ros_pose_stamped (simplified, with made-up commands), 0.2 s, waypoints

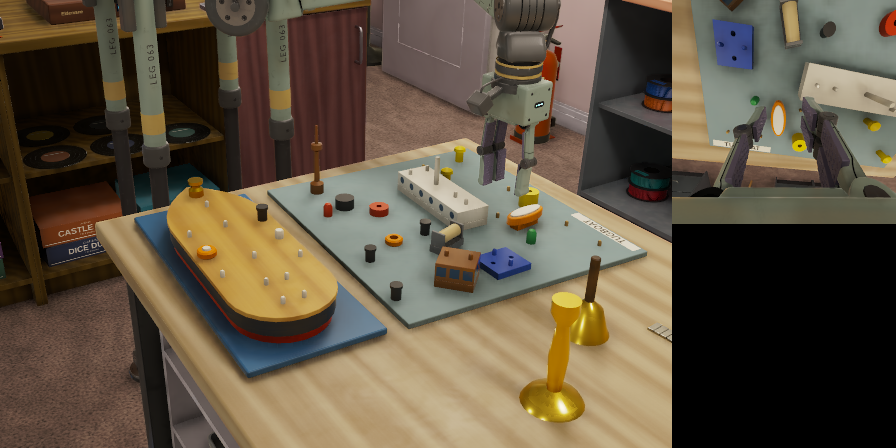R 788 141 96, 0 0 -100, -100 -9 0, 45. Base. Camera 1593 -656 587, -75 47 -46, 53 85 0
pose: {position: {x: 0.7881, y: 0.1410, z: 0.0959}, orientation: {x: 0.738, y: -0.675, z: 0.000, w: 0.002}}
gripper: {position: 0.0452}
base: {forward: 0.0000, left: 0.0000, turn_left: 0.000}

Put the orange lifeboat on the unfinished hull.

pose: {position: {x: 0.7963, y: 0.1786, z: 0.0625}, orientation: {x: 0.735, y: -0.678, z: -0.002, w: -0.002}}
base: {forward: 0.0001, left: -0.0001, turn_left: 0.000}
